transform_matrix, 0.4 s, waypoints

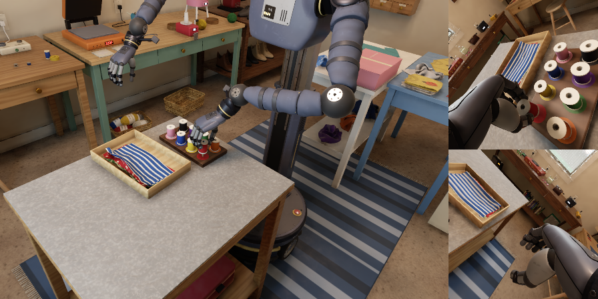R 480 -440 952, 8 3 -100, 95 28 9, 52, tips 15 13 124, 21 80 125, 3 80 126, -13 80 122, -27 83 109. L 443 -7 862, 4 -3 -100, -83 55 -5, 26, tips 16 -27 125, 21 -68 125, 4 -68 126, -13 -62 122, -28 -65 109. Base. Camera 1101 669 1525, -61 -53 -59, -69 72 7
right matrix: -0.286 0.954 0.085 0.480 0.958 0.285 0.029 -0.440 0.004 0.089 -0.996 0.952; gripper: 0.052; thumb: 0.015 0.013 0.124; index: 0.021 0.080 0.125; middle: 0.003 0.080 0.126; ring: -0.013 0.080 0.122; little: -0.027 0.083 0.109
left matrix: -0.549 -0.835 0.040 0.443 -0.836 0.548 -0.026 -0.007 0.000 -0.047 -0.999 0.862; gripper: 0.026; thumb: 0.016 -0.027 0.125; index: 0.021 -0.068 0.125; middle: 0.004 -0.068 0.126; ring: -0.013 -0.062 0.122; little: -0.028 -0.065 0.109
base: 0.000 0.000 0.000

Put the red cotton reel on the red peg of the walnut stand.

right matrix: -0.286 0.954 0.085 0.479 0.958 0.285 0.029 -0.440 0.004 0.089 -0.996 0.952; middle: 0.004 0.080 0.126
left matrix: -0.549 -0.835 0.040 0.443 -0.836 0.548 -0.026 -0.007 0.000 -0.047 -0.999 0.853; gripper: 0.011; thumb: 0.016 -0.037 0.123; index: 0.021 -0.063 0.124; middle: 0.004 -0.064 0.125
